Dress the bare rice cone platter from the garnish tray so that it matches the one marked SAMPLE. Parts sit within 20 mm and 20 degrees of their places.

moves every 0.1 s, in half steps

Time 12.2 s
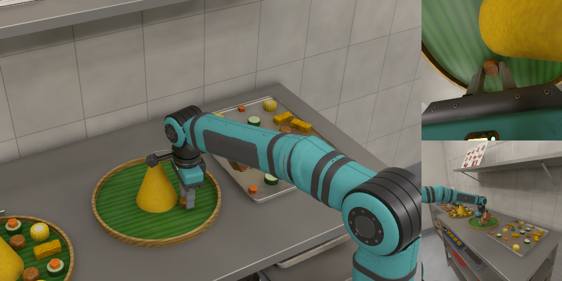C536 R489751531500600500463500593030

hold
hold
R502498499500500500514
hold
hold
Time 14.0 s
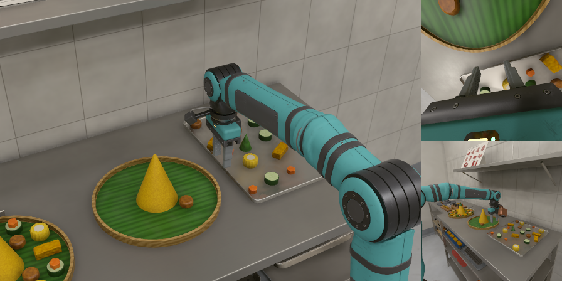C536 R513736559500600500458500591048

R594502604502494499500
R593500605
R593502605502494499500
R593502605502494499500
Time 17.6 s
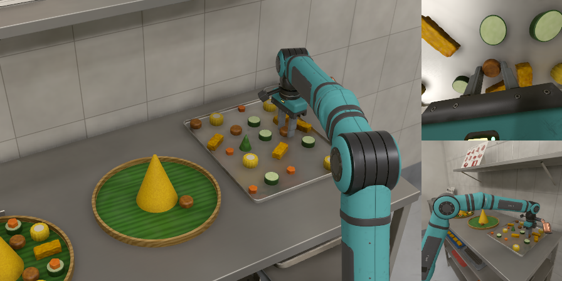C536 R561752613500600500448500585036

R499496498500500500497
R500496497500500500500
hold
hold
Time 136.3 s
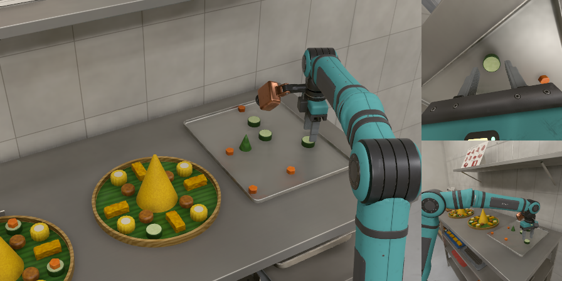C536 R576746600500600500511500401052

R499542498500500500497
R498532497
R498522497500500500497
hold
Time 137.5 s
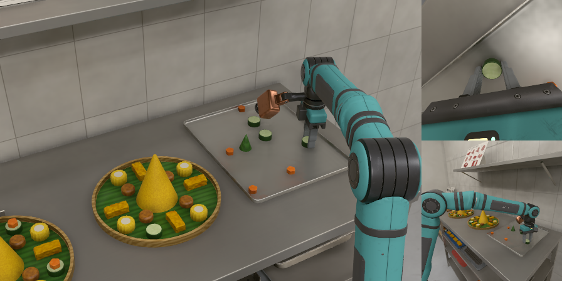C536 R576752600500600500511500401038

R499498498500500500497
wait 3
R498478497
R495458496
R476432491
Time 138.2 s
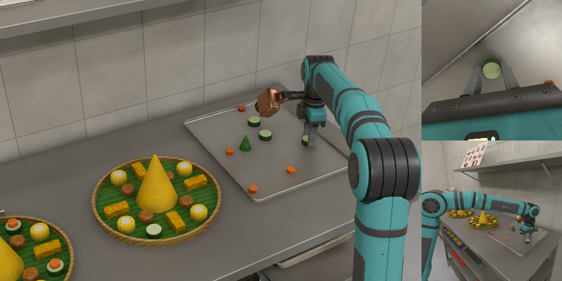C536 R576750600500600499511499401037

R449422485
R413430477
R387446469
R369464465
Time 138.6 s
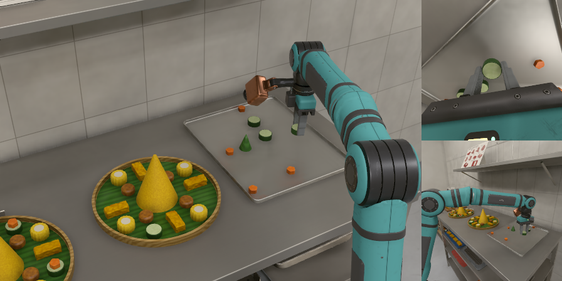C536 R565739597500600500511500401037

R364474461
R363482459
R362486458
R362488455
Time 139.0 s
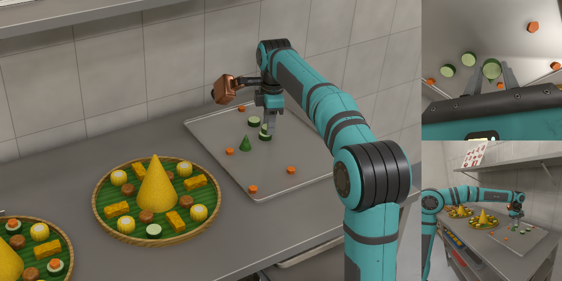C536 R542736592500600500511500401037

R363488452
R364490451
R365490448
R367492444
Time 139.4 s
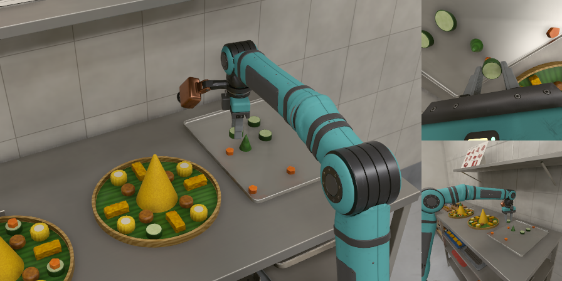C536 R519734584500600500511500401037

R368490443
R370490439
R371490436
R373492432
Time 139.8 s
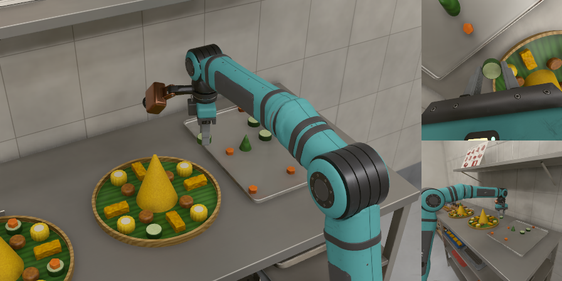C536 R497733575500600500511500401037

R375492428
R378494426
R380494425
R382494421
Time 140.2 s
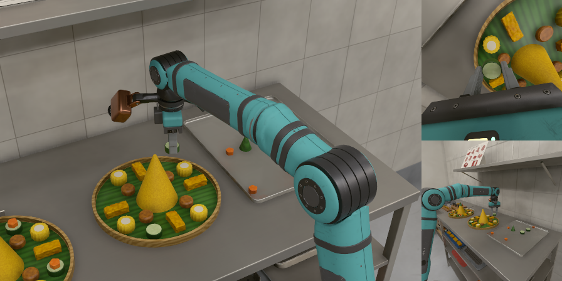C536 R476732563500600500511500401037

R383496420
R384498417
R385504416
R387514417
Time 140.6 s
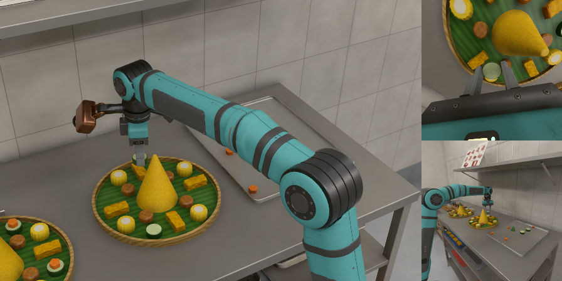C536 R456733550500600500511500401037

R393526420
R411548434
R436566450
R465574469
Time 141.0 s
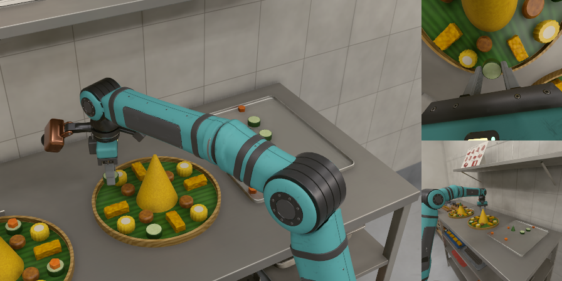C536 R439740538500600500511500401037

R484570485
R497554492
R500536497
R502518499
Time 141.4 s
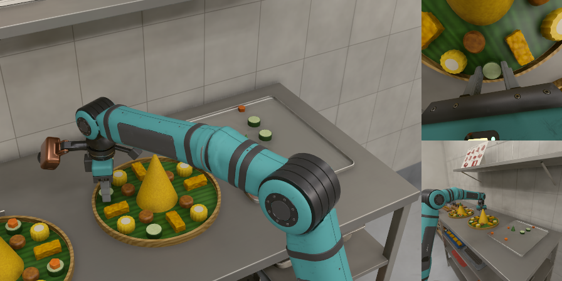C536 R437750536500600500511500401037

hold
hold
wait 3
R506496501
hold
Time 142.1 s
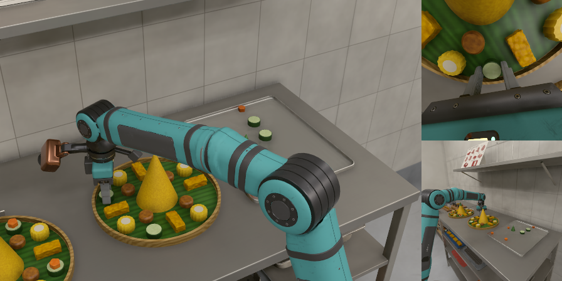C536 R437751536500600500511500401037

R506496501
hold
R504498499
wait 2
R502496499500500500511
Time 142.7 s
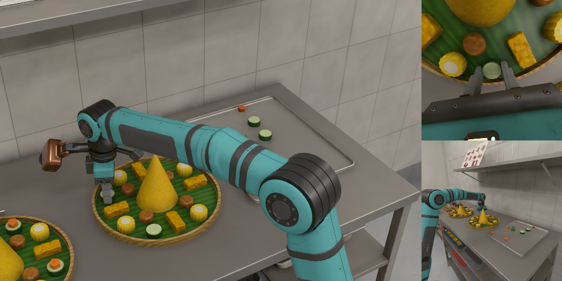C536 R438751537500600500511500401037

hold
hold
hold
hold
R503480500
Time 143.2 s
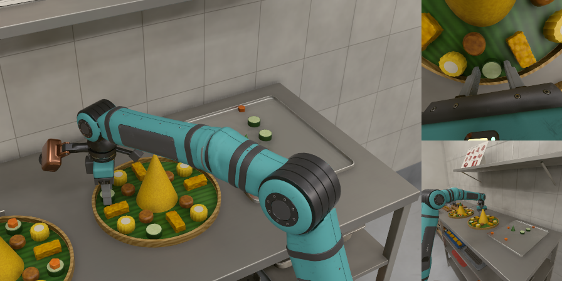C536 R437751537500600499511500401048

R506462501
R517438513500502500500
R535426527500504500504
R561432552
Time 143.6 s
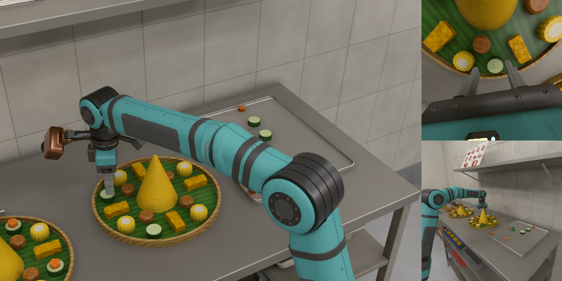C536 R441742539500600499510499401052

R583450573500504500500
R600470588500504500500
R605482594502506499500
R607490595
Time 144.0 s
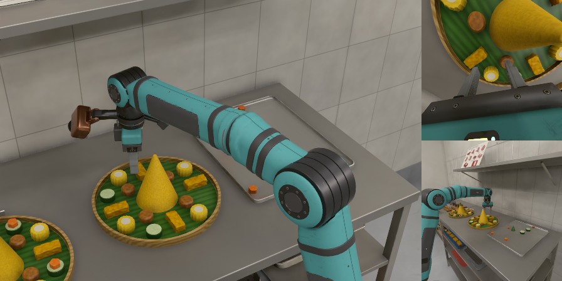C536 R456737554500600499507499400052

R607492595502504499500
R609496594500504500500
R609496594500506500500
R607498595
